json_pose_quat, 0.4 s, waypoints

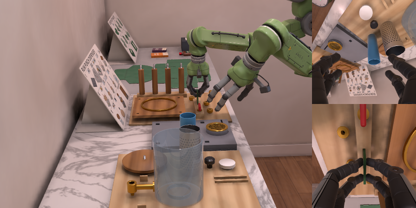R 463 -257 81, -3 -17 -99, 99 -17 0, 0, tips 18 -6 146, 18 9 146, -18 8 146, -18 -7 146. L 512 274 243, 33 -47 -82, 82 57 0, 94, tips 19 55 147, 18 -55 147, -18 -55 147, -18 54 147. Base. Camera 914 1474 697, -14 -93 -35, -99 17 -4
{"right": {"position": [0.463, -0.257, 0.081], "rotation": [0.055, 0.762, 0.643, -0.065], "gripper": 0.000, "thumb": [0.018, -0.006, 0.146], "index": [0.018, 0.009, 0.146], "middle": [-0.018, 0.008, 0.146], "ring": [-0.018, -0.007, 0.146]}, "left": {"position": [0.512, 0.274, 0.243], "rotation": [0.266, 0.443, 0.845, -0.139], "gripper": 0.094, "thumb": [0.019, 0.055, 0.147], "index": [0.018, -0.055, 0.147], "middle": [-0.018, -0.055, 0.147], "ring": [-0.018, 0.054, 0.147]}, "base": [0.000, 0.000, 0.000]}

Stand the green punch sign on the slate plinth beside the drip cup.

{"right": {"position": [0.463, -0.257, 0.104], "rotation": [0.054, 0.762, 0.642, -0.066], "gripper": 0.001, "thumb": [0.018, 0.010, 0.138], "index": [0.018, -0.014, 0.133], "middle": [-0.018, -0.015, 0.134], "ring": [-0.018, 0.015, 0.134]}, "left": {"thumb": [0.019, 0.056, 0.147], "index": [0.018, -0.054, 0.147]}}
